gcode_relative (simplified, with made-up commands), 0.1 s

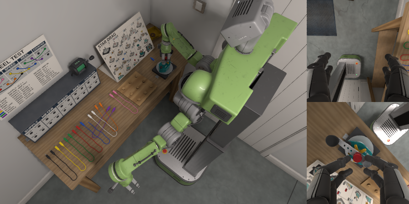R 476 -205 127, 0 1 -100, -71 70 0, 32, tips 18 -24 146, 18 24 146, -18 23 146, -18 -23 146. L 150 567 152, 0 0 -100, 100 0 0, 126, tips 18 74 147, 18 -74 147, -18 -74 147, -18 74 147. Base. Camera -26 639 1309, 26 -39 -88, -79 -62 4

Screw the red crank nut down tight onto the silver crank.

T1 G91 G1 X0.1 Y-0.6 Z5.6 A0.0 B0.0 C0.0 S32.0
